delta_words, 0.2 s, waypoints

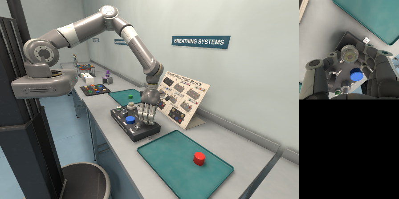R 18 407 688, -2 100 -5, -40 -5 -92, 50, tips 0 -36 175, 30 28 177, 0 38 179, -30 28 177. Base. Camera 487, 2 39 92, 100 -4 0

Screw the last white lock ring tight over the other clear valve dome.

R right 1 down 1 near 1 cw 28 close 15t500508498i500500500m500489498r500500499 B500500500
